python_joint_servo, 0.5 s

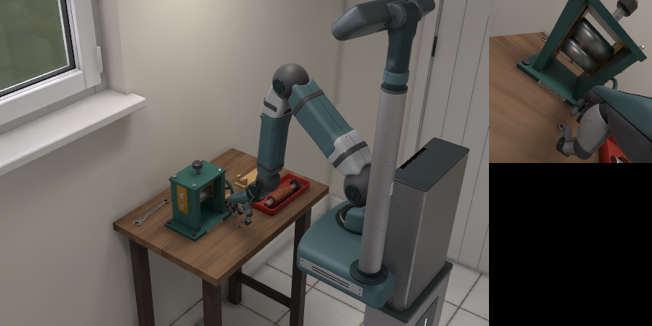R joints 8 48 126 -31 0, 523 -47 24, 0 0 -100, 99 -13 0, 13, tips 17 27 106, 18 67 108, 6 43 74. Torso joints 658. Base. Camera -555 1240 1266, 54 -66 -52, -77 -64 0
arm.servo_j([0.133, 0.836, 2.200, -0.541, -0.001])
arm.gripper.move(0.013)
arm.move_thumb(0.017, 0.027, 0.106)
arm.move_index(0.018, 0.067, 0.108)
arm.move_middle(0.006, 0.043, 0.074)
torso.move(0.658)
base.move(0.000, 0.000, 0.000)

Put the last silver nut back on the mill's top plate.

arm.servo_j([0.133, 0.871, 2.190, -0.566, -0.001])
arm.move_middle(0.006, 0.043, 0.075)
base.move(0.000, 0.000, -0.001)
